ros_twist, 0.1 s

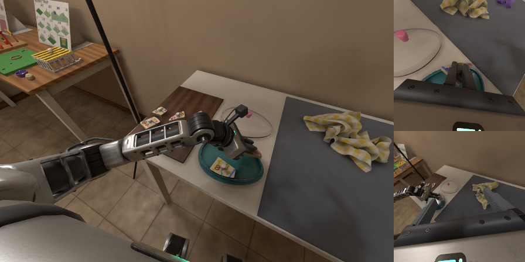R 325 -406 385, 75 49 -44, 54 -84 0, 110. L 437 -62 71, 38 -71 -59, -88 -47 0, 14. Base. Head 17 49. Camera 114 23 477, 62 19 -76, 29 -96 0

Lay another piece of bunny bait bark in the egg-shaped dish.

right_twist: {linear: {x: 0.000, y: 0.000, z: 0.000}, angular: {x: 0.00, y: 0.00, z: 0.00}}
right_gripper: {position: 0.110}
left_twist: {linear: {x: 0.006, y: 0.010, z: -0.073}, angular: {x: 0.00, y: 0.00, z: 0.00}}
left_gripper: {position: 0.009}
cmd_vel: {linear: {x: 0.000, y: 0.000}, angular: {z: 0.00}}
head: {pan: 0.00, tilt: 0.00}
